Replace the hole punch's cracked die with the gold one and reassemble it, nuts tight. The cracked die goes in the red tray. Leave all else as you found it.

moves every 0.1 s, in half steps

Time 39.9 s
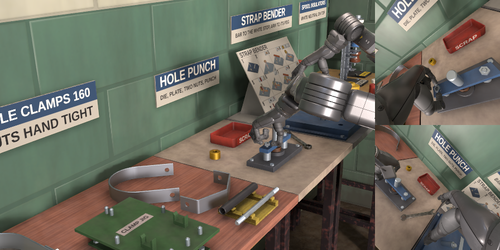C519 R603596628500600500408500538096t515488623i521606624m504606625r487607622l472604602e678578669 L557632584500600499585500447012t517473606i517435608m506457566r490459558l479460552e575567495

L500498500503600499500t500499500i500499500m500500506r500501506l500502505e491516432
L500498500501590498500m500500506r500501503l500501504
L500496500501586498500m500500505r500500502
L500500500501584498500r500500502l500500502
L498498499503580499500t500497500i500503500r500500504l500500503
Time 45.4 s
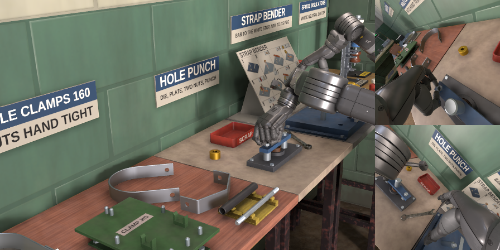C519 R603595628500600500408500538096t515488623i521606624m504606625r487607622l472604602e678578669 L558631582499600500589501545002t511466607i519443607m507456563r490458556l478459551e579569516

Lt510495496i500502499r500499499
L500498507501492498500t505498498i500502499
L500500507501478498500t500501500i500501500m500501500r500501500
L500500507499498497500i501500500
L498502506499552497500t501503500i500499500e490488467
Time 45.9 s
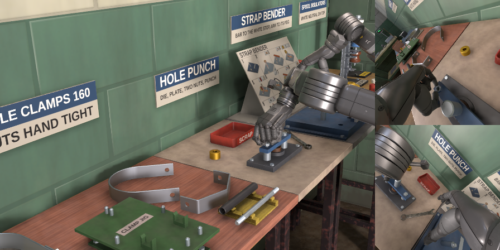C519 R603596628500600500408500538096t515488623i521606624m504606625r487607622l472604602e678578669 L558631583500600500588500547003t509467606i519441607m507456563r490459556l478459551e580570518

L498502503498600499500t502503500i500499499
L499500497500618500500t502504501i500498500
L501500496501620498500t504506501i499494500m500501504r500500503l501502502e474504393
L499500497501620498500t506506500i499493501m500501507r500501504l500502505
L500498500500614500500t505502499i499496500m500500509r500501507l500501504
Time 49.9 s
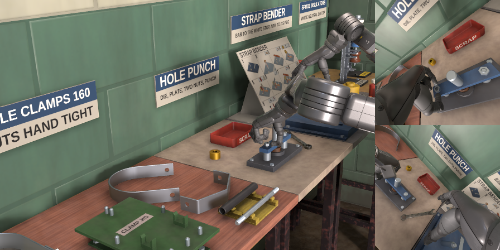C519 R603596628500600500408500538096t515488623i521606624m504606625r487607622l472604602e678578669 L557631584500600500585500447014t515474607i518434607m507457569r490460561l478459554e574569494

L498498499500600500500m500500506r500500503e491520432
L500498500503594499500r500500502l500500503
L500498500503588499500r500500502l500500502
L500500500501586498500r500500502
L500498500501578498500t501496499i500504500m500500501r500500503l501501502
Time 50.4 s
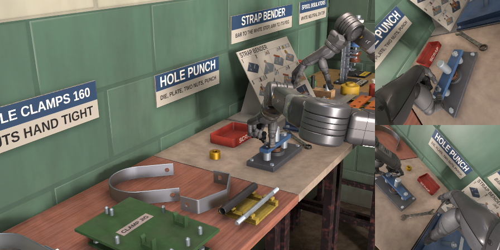C519 R603596628500600500408500538096t515488623i521606624m504606625r487607622l472604602e679578669 L557631584500600500522500402013t517473607i518433608m507457573r490460564l478460558e572577483

L501500498500564500500t500495499i500505500r500500502
L501498498502546501500i500505500
Lt500497500i500505500
L501498498500498500500t500501500i500501500
L501498498500462500500t501498498i501503498m500499498r500500498l500500498e504464493
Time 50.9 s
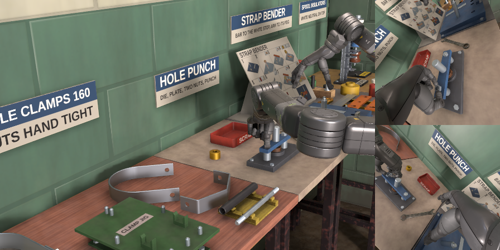C519 R603596628500600500408500538096t515488623i521606624m504606625r487607622l472604602e679578669 L557631584500600500498500400006t517469606i518440608m507457574r490460566l479461560e571584484

L502498497500434500500t501494497i501506496m500500497r500500497l500500497
L503496495500420500500t501491496i502508495m500500497
L503494495500416500500m500500497r500500497l501500497
L502496497500414500500t503490495i502511495m500500497r500500497e506474528
L504496498499408502500m500500497l501499498
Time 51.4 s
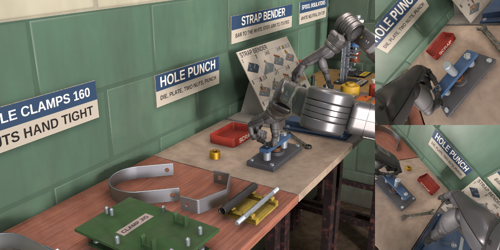C519 R603595628500600500408500538096t515488623i521606624m504606625r487607622l472604602e678578669 L557631583501600500559499419005t515468606i519440607m507456570r490460562l479461556e573572485

L506496499500396500500t504490495m500500497r500500497l500500498
L508494503499386502500m500500497l500500498
L508494503499382502500e521478607
L507494504499382502500m500500497r500499498l500499498e527486613
L505494503499378502500e531498613
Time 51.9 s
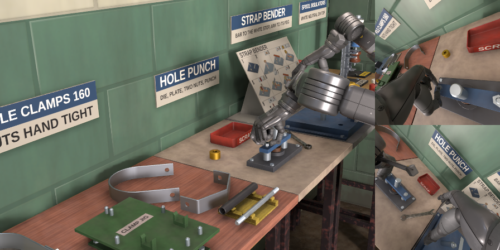C519 R603595628500600500408500538096t515488623i521606624m504606625r487607622l472604602e678578669 L557631582500600501599500512003t512467607i519442607m507456565r490460558l479460553e577567505

L507496504499398502500
L505496508499444502500t508490494i501507496m500499498r500499499l500499499
hold
L503496507500498500500t510492495i501505498m500499499r499499499l500499499
Lt510493495r499499499
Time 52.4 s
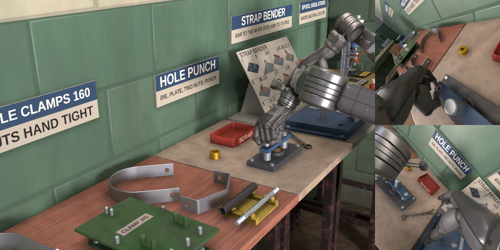C519 R603595628500600500408500538096t515488623i521606624m504606625r487607622l472604602e678578669 L558631582499600500589501545002t511466607i519443606m507455563r490458557l478459551e580568516

L502496508501498498500t508494498i501503499
L502496508501486498500t503498499i500501500r501500500
L502498508500478500500t500501500i499500500
L500500507498518499500t500502500i500499500e499498494
L498502506498574499500t501503500i500499499
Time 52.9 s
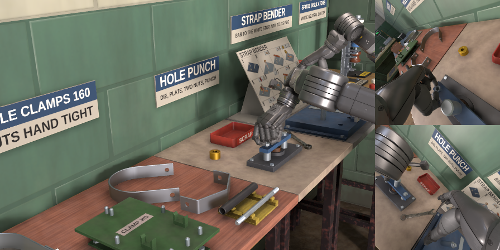C519 R603596629500600500408500538096t515488623i521606624m504606625r487607622l472604602e678578669 L558631584500600500591500541005t510467607i518440608m507455563r491458557l478458551e580569518

L498500499499610497500t501503501i500499499e473486406
L499502494501620498500t501505500i499496499m500500501r500501501l500501501
L498500496500620500500t504506500i499494500m500501505r499500503e475510395
L500498500500620500500t505504499m500501506r499501504l500502505
L500498500500612500500t505501500m500500506r499501507l500501504e487520417
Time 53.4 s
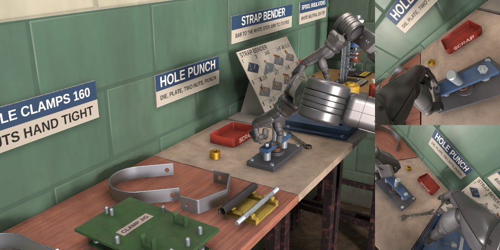C519 R603596628500600500408500538096t515488623i521606624m504606625r487607622l472604602e678578669 L557631584500600499588500452014t514474607i517434607m507456567r490459559l478460553e574569494

L500498500503600499500t503499500i500499501m499500506e492518435
L500498500503592499500m499500505r500500504l501501503
L498498499503588499500t501499500m500500504r500500502l501501503
L498498499501584498500m500500502r500500502
L500498500500576500500t501495500i500505500l500500502
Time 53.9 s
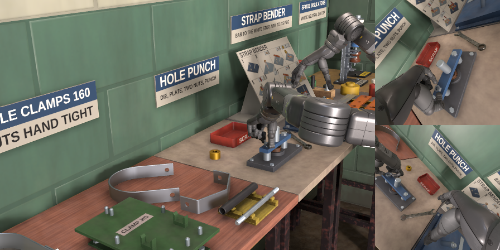C519 R603596628500600500408500538096t515488623i521606624m504606625r487607622l472604602e678578669 L557631584500600500520500402013t517473607i517433608m506456574r490460566l479461558e572577483

L501498498502562501500
L503498499502542501500i501505500
L501500498t500503500i501505500
L501498498500492500500t500501499i500502499r500500499
L502498497500456500500t500496497i500504497m500500497r500500497l501499498e507458493
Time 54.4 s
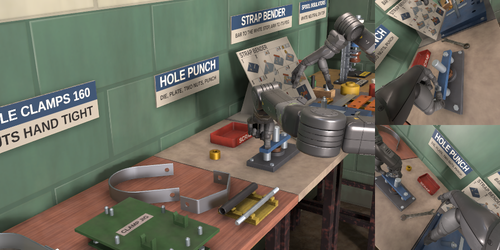C519 R603596628500600500408500538096t515488623i521606624m504606625r487607622l472604602e678578669 L557632584500600500502500400007t517471606i518440608m506456574r490460566l478461559e571583484

L501496496500430500500t501489495i501509495
L502494497500418500500t501489496m500500497r500500497l501499497
L502496497500416500500i502510495m500500497r500500497e509460515
L502498497500416500500t503490496m500500497l500500498e504482527
L504498498500408500500t504490495m500500497r500500497l500500498
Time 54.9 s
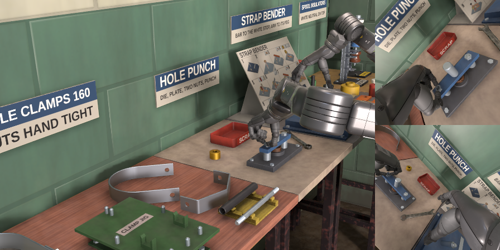C519 R603596628500600500408500538096t515488623i521606624m504606625r487607622l472604602e679578669 L556631583500600500566500425004t515468607i518441607m506456569r490460561l479460555e573572485

L506498499500398500500i502510495m500500497l500500498e511472571
L508496503500388500500t504490495m500500497r500499497l500499498
L508496503499382502500
L506496502499380502500m500500497r500499497l500499498e527488613
L506496502497380501500
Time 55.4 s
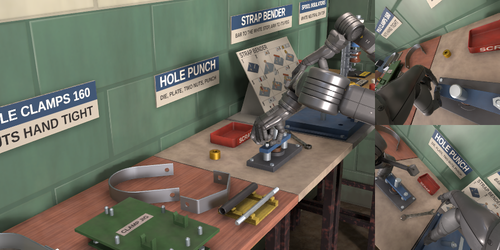C519 R603595628500600500408500538096t515488623i521606624m504606625r487607622l472604602e678578669 L557631583500600501600500504004t513467607i519441607m506456565r490459558l478459553e577567505

L507496504498404499500t507490494m500499498r500499498l500499498
L505496508500448500500
Lt510491494i501506497m500499499r500499499
Lt510492495r500498499
Li500505498
